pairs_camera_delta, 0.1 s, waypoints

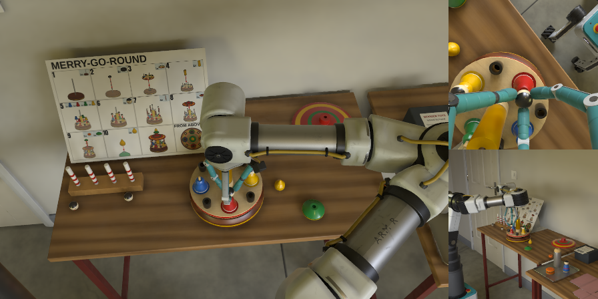R 12 97 967, 5 58 81, -91 36 -20, 18, tips 0 -15 198, 14 8 199, -13 8 199. Base. Camera 979, -4 -58 -81

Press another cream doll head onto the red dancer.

position x=-2 y=+5 z=+9 rotation rx=-1.9 ry=-0.7 rz=+0.6 grip=-14 thumb thumb_x=+0 thumb_y=+9 thumb_z=-3 index index_x=-15 index_y=-9 index_z=-6 middle middle_x=+13 middle_y=-7 middle_z=-5 | base forward=+0 left=+0 turn_left=+0.0
